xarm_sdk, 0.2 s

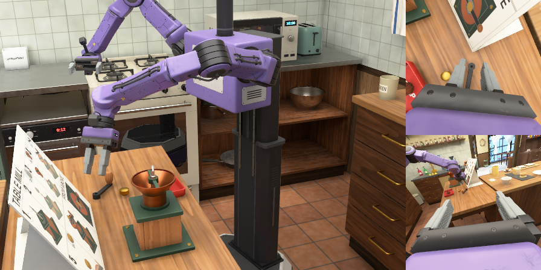R 467 -368 242, 48 88 -7, 88 -48 1, 94. L 655 209 85, 40 35 -85, 66 -75 0, 35. Base. Camera 1027 1376 650, -50 -79 -36, -84 54 -2
right.set_servo_cartesian([467.0, -367.9, 241.9, 168.1, -85.9, 73.2])
right.set_gripper_position(850)
left.set_servo_cartesian([655.5, 208.7, 85.3, -179.8, -32.1, 41.2])
left.set_gripper_position(320)
base.move(0.0, 0.0, 0.0)

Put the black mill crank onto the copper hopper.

right.set_servo_cartesian([466.9, -367.7, 241.9, 168.3, -85.9, 73.0])
left.set_servo_cartesian([655.9, 209.0, 85.2, -179.9, -32.1, 41.3])
